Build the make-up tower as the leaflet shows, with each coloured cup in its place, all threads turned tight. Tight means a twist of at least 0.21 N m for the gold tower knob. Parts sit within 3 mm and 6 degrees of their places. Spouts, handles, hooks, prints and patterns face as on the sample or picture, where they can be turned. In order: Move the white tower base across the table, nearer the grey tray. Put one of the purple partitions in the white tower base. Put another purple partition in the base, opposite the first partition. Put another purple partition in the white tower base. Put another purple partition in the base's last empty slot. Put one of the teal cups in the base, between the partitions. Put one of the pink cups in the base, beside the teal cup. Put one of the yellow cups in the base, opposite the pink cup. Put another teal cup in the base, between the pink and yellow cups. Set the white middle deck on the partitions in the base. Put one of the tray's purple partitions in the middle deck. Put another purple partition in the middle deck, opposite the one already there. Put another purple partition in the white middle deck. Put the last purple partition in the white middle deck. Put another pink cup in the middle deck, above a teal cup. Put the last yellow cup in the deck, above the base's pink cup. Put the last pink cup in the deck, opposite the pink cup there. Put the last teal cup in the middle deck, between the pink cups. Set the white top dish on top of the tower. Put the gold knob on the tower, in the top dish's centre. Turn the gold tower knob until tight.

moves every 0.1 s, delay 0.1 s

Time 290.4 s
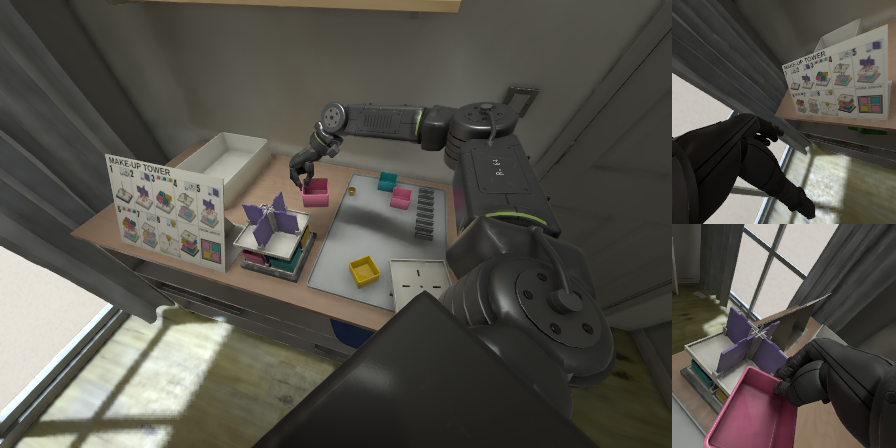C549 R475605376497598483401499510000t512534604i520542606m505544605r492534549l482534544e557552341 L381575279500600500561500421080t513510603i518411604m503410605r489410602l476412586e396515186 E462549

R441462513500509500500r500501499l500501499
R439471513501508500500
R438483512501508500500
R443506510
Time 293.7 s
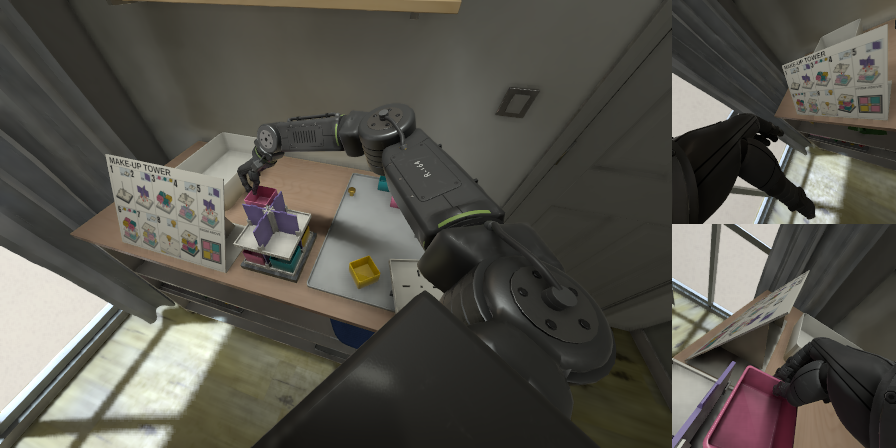C549 R440618379494598483408501539000t512534604i520542606m505544605r492536547l482535543e527555342 L381575279500600500561500421080t513510603i518411604m503410605r489410602l476412586e396515186 E462549

R503511495
R503511496
R503510496
R503510496
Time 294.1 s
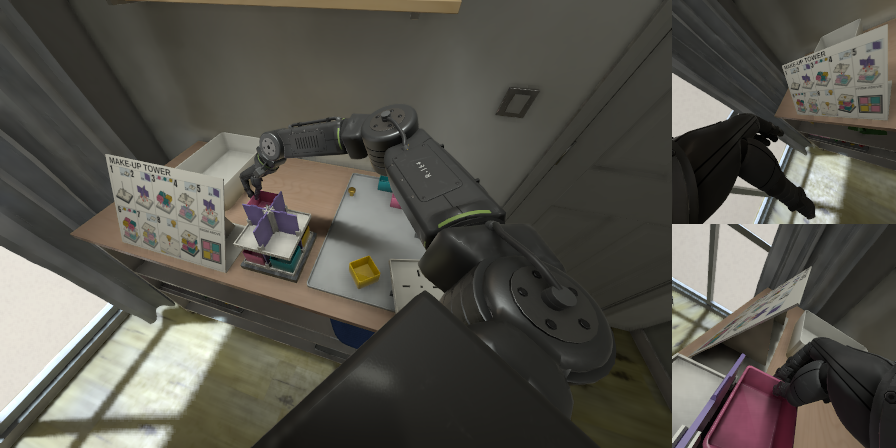C549 R441622378494598483408501540000t512534604i520542606m505544605r492536547l482535543e528557342 L381575279500600500561500421080t513510603i518411604m503410605r489410602l476412586e396515186 E462549

R502510497t510542469
R501510499
R500509500
R500506500
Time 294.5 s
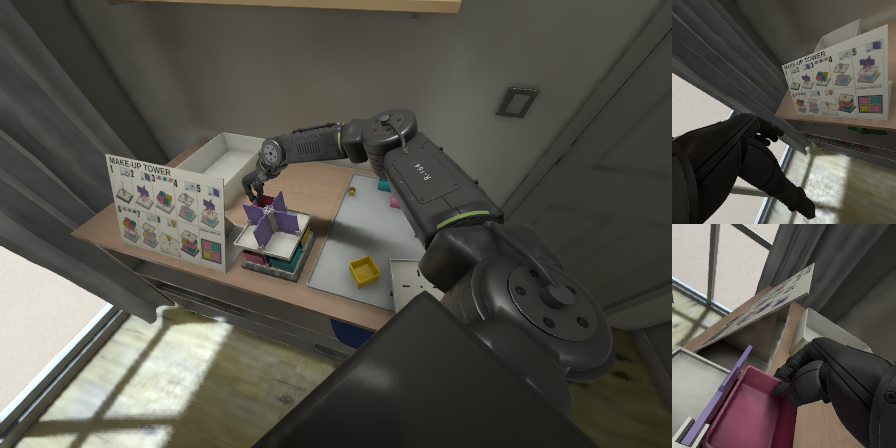C549 R441625377494598483408501540000t512534604i520542606m505544605r492536547l482535543e528559342 L381575279500600500561500421080t513510603i518411604m503410605r489410602l476412586e396515186 E462549

hold
hold
hold
R502500499t507534479i494482490m499483489
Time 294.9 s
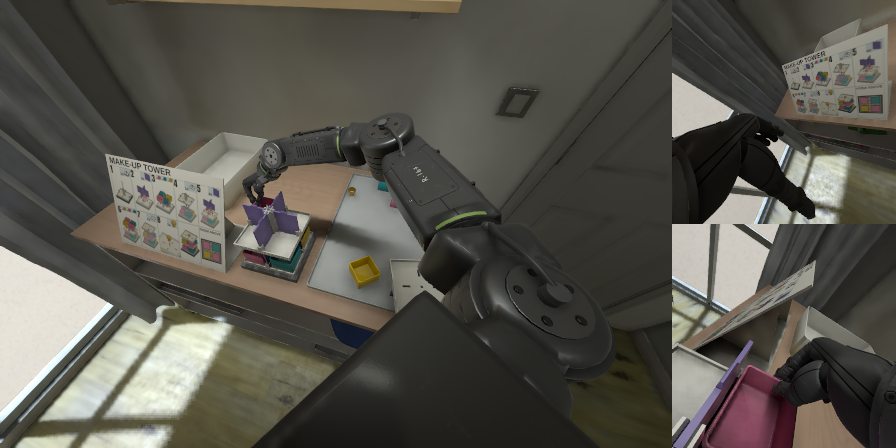C549 R441627377493598483408501540000t512534604i520542606m505544605r492536547l482535543e527560342 L381575279500600500561500421080t513510603i518411604m503410605r489410602l476412586e396515186 E462549

Rt502513495i498494497m500494497
Rt500499500i500501500m500501500
R501499499t500499500i500501500m500501500
R501498499t500498500i500501500m500502500
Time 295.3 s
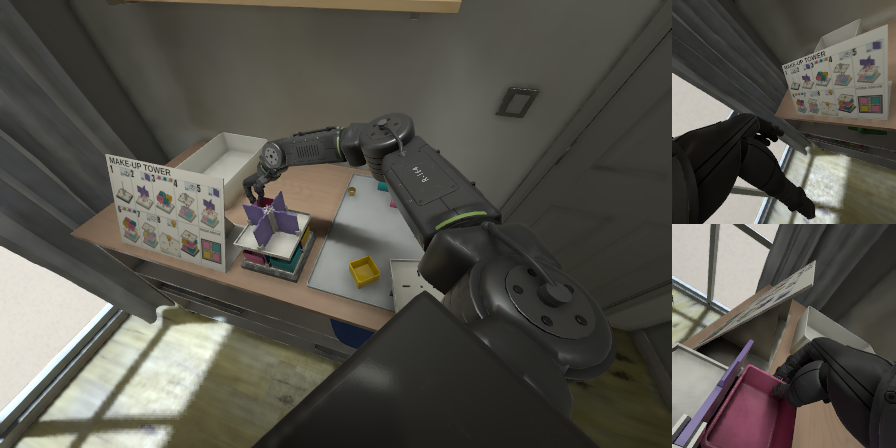C549 R441627378494598483408501540001t512532604i520544606m505546605r492536547l482535543e527560342 L381575279500600500561500421080t513510603i518411604m503410605r489410602l476412586e396515186 E462549

R501497499t500499500i500502500m500502500
R501491499t500495500i500507500m500506500r500499501l500500501
R501483498t500491500i500512500m500510500r500498503l501498502
R503474498500499500500t500493500i499510500m500507500r500498505l500499504e503484500
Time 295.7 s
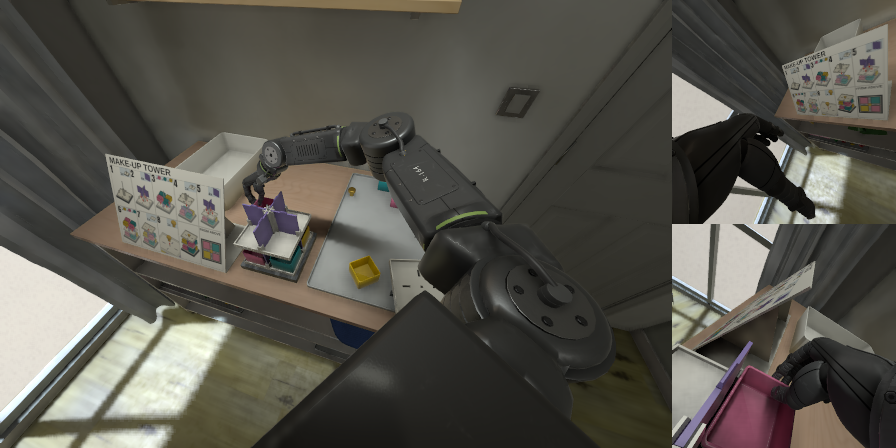C549 R441625377494598483408501540011t512527604i520550606m505551605r492535548l482534544e528558342 L381575279500600500561500421080t513510603i518411604m503410605r489410602l476412586e396515186 E462549

R507466497500498500500m500504500l500499503
R518459495500494500500m500501500
R531456492501491501500r500500502l500500501
R546462488501488501500l500500501
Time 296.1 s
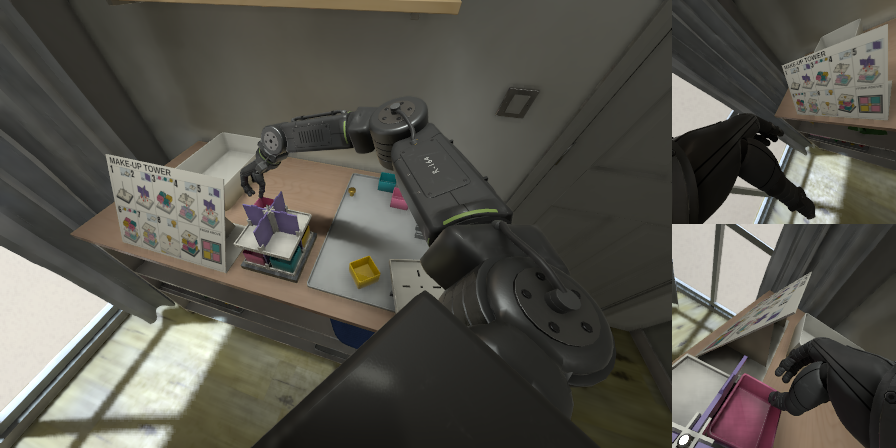C549 R446613376494598483407501536020t512523604i519556606m505555605r492534552l482533547e534552343 L381575279500600500561500421080t513510603i518411604m503410605r489410602l476412586e396515186 E462549

R558472485501485501500r500500502l500500501
R566486482500484501500r500500503l501500503e562499496
R569498480500482501500e563507492
R568510478499482501500e559511489
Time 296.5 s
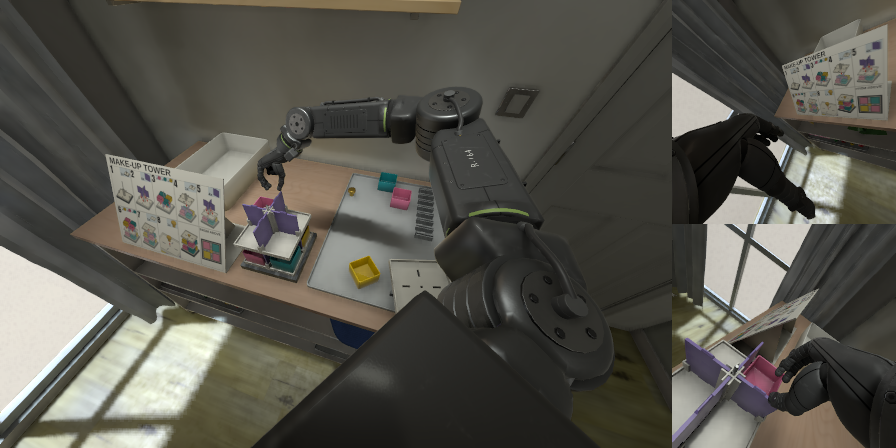C549 R464607372495599484402499520020t512523604i519556606m505555605r492534555l482533549e554550342 L381575279500600500561500421080t513510603i518411604m503410605r489410602l476412586e396515186 E462549

R565519477500481501500e554516487
R562527474500481500500e547517486
R558533472500481500500e543517484
R554537468500482500500e537516484
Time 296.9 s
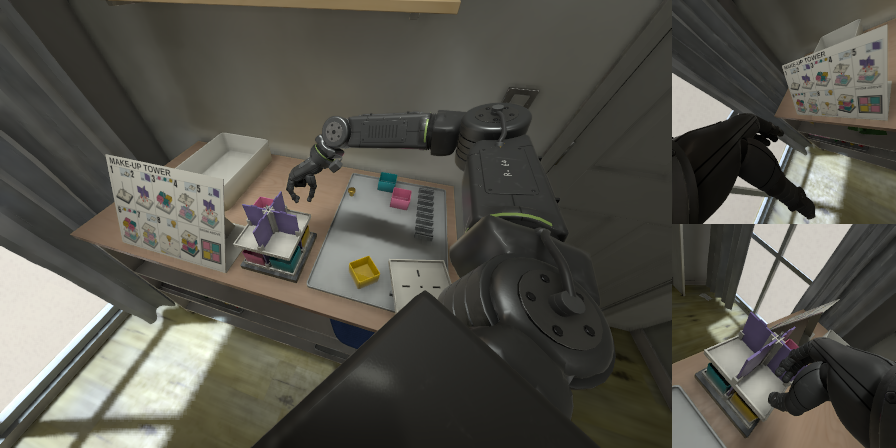C549 R484614364498599484400498499020t512523604i519556606m505555605r492534556l482533550e571555337 L381575279500600500561500421080t513510603i518411604m503410605r489410602l476412586e396515186 E462549

R550539464500482500500
R546540460500482499500
R543541456500483499500
R540540453501484499500
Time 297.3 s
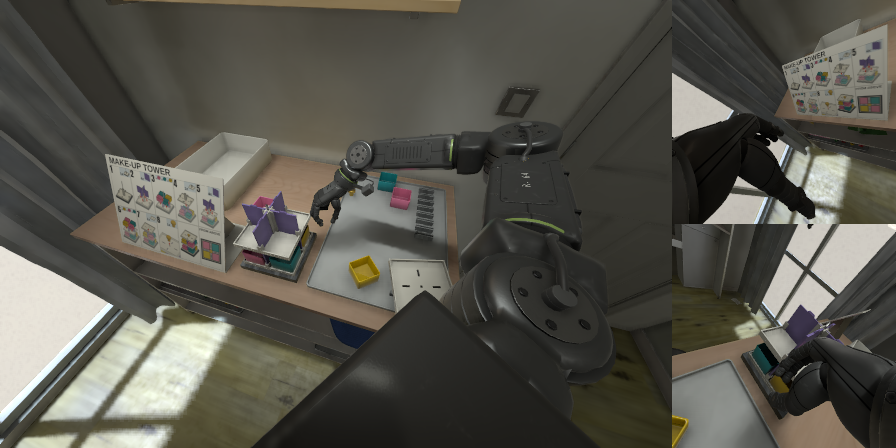C549 R500627352501599485402498480020t512523604i519556606m505555605r492534556l482533550e582559332 L381575279500600500561500421080t513510603i518411604m503410605r489410602l476412586e396515186 E462549

R538538451501485499500
R535536452501486499500
R532534454501488499500
R527529461501491500500
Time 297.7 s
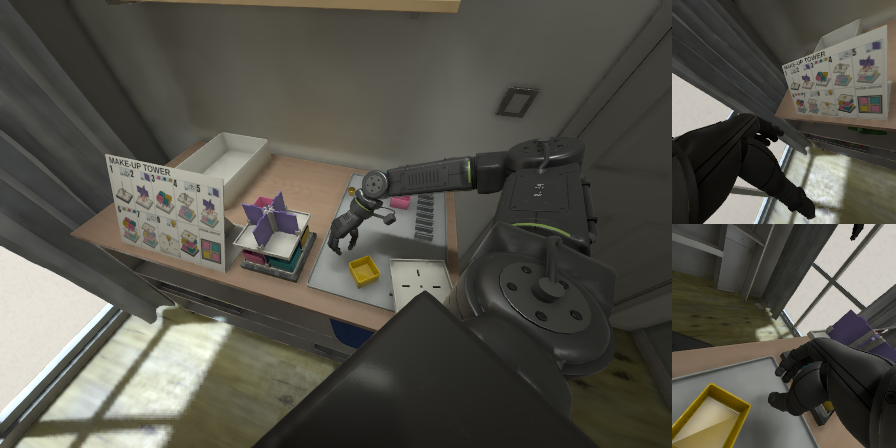C549 R511639337504599486406499465020t512523604i519556606m505555605r492534556l482533550e589562326 L381575279500600500561500421080t513510603i518411604m503410605r489410602l476412586e396515186 E462549

R522524468501493500500
R516517476500495500500
R511512483500496500500
R507507489
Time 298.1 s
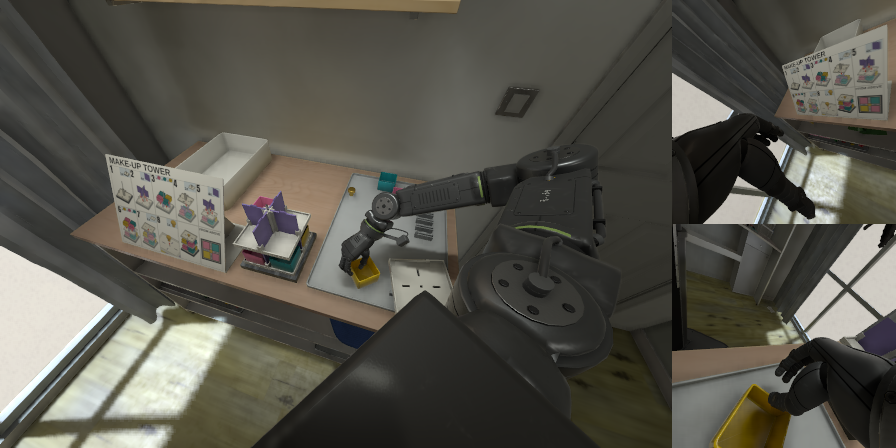C549 R517646329505599487409499458020t512523604i519556606m505555605r492534556l482533550e593563323 L381575279500600500561500421080t513510603i518411604m503410605r489410602l476412586e396515186 E462549

R503504494
hold
hold
hold
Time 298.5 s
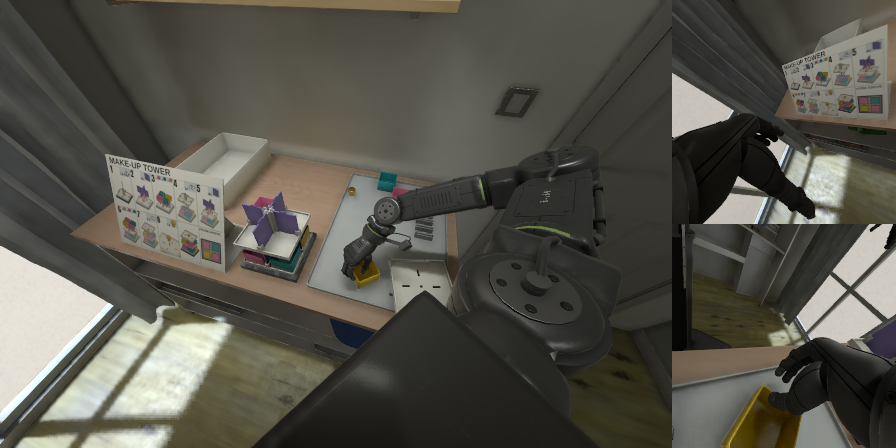C549 R518647327505599487410499457020t512523604i519556606m505555605r492534556l482533550e593563323 L381575279500600500561500421080t513510603i518411604m503410605r489410602l476412586e396515186 E462549

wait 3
R499499500
hold
hold
R500500499
hold
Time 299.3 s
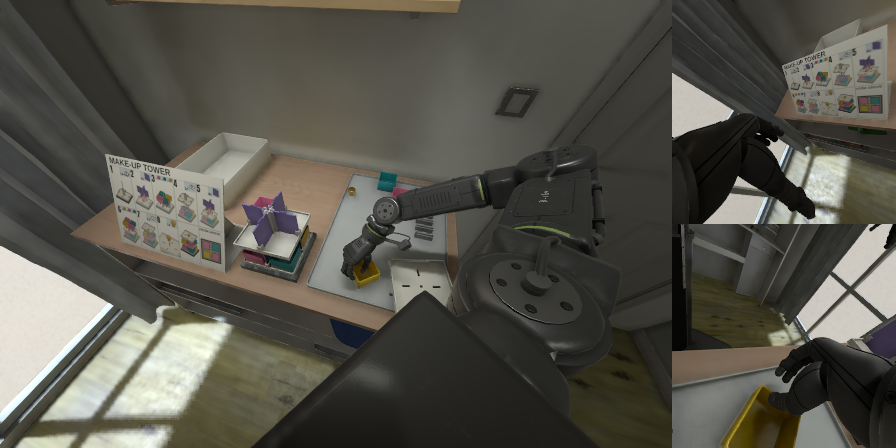C549 R518647328505599487410499457020t512523604i519556606m505555605r492534556l482533550e593563323 L381575279500600500561500421080t513510603i518411604m503410605r489410602l476412586e396515186 E462549

hold
R501505499
R501510499
R501515498
R501516499500501500500e491501508
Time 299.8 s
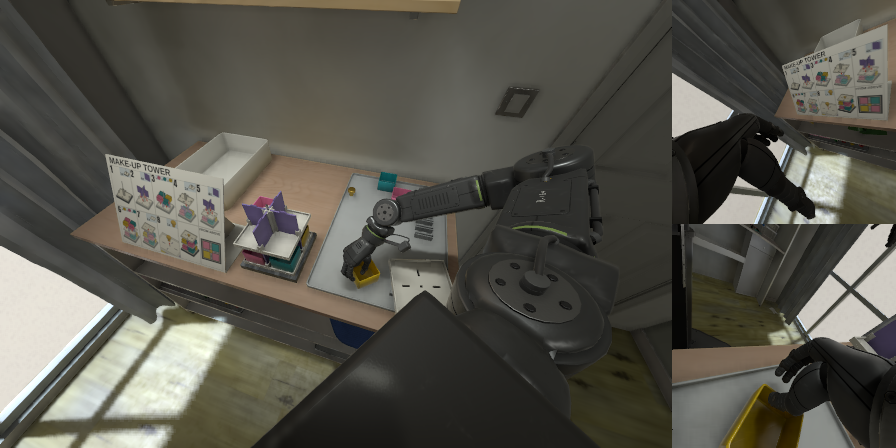C549 R518650327505599487410499457020t512523604i519556606m505555605r492534556l482533550e591564324 L381575279500600500561500421080t513510603i518411604m503410605r489410602l476412586e396515186 E462549

R501516499e491502507
R500514499
R501510499
hold
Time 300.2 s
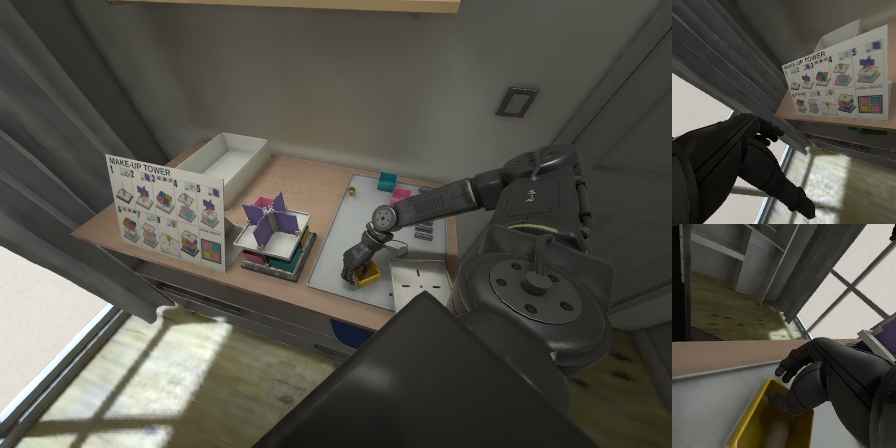C549 R518655327505599487409499458020t512523604i519556606m505555605r492534556l482533550e589565326 L381575279500600500561500421080t513510603i518411604m503410605r489410602l476412586e396515186 E462549

hold
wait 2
R500500499t500505500i500494499m500495500
R500501499
Ri500494500
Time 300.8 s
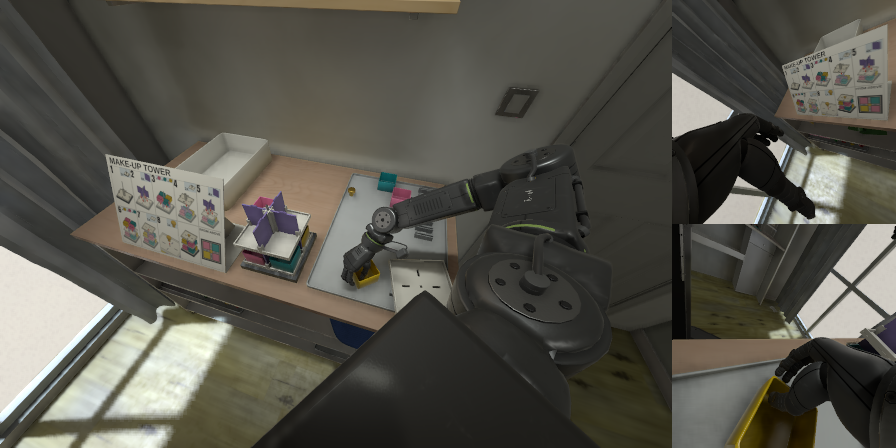C549 R518655327505599487409499458016t512525604i519554605m505553605r492534556l482533550e589565326 L381575279500600500561500421080t513510603i518411604m503410605r489410602l476412586e396515186 E462549

R500500499t500505500i500496500m500495500
Rt500504500i500496500m500495500
Rt500504500i500495500m500495500
Rt500505500i500495500m500495500
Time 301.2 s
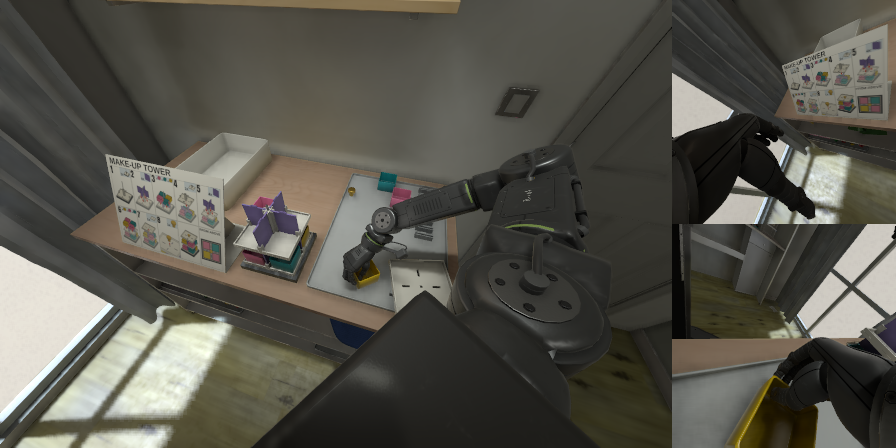C549 R518656327505599487409499458005t512530605i520548605m505547605r492534556l482533550e589565326 L381575279500600500561500421080t513510603i518411604m503410605r489410602l476412586e396515186 E462549

R501498499t500505500i500495500m500495500
R501489499t500502500i500497500m500499500
R500479499t502518492i498491496m499492495r500500499l500500499
R495467500500501500500t505534479i496484491m498485489r500500497l500500498
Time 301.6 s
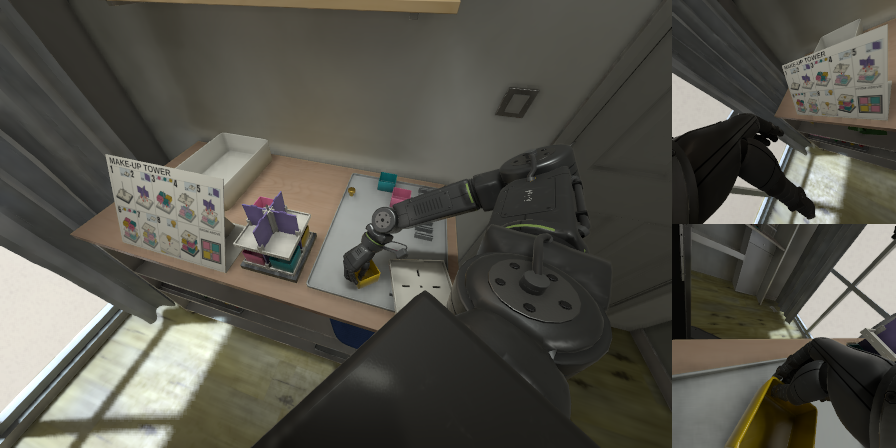C549 R518654327505599487409499458001t512532605i520545606m505545606r492534556l482533550e590564325 L381575279500600500561500421080t513510603i518411604m503410605r489410602l476412586e396515186 E462549

R489458501500503500500t508543467i494478486m498479484
R477450502500506500500t508541468i495479487m498480485l500500498
R465446503500508500500t508541469i494478487m498479485r500500498l500500498
R455445504500510500500r500500498
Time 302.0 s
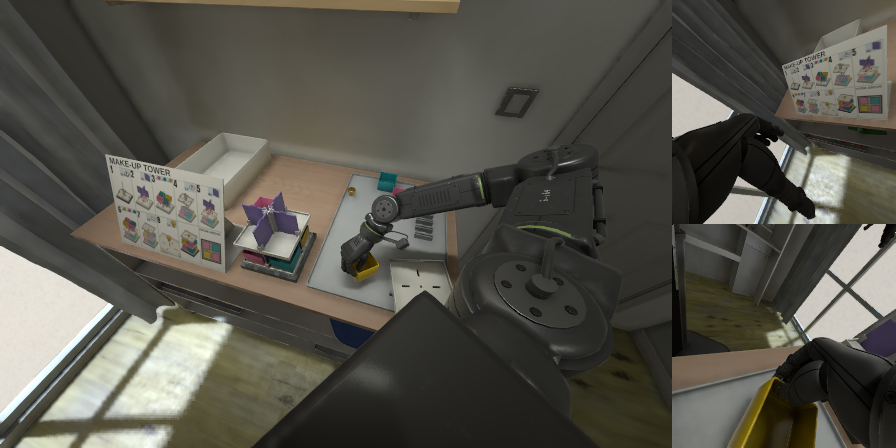C549 R513641328505599487408499462000t512535604i520543605m505544604r492534553l482533548e592562323 L381575279500600500561500421080t513510603i518411604m503410605r489410602l476412586e395515187 E462549

R449447505500511500500r500500498l500500498
R445449506500513500500e472488522
R443452505500514500500r500500498l500501498e466485524 Le499502500
R441454505501515500500
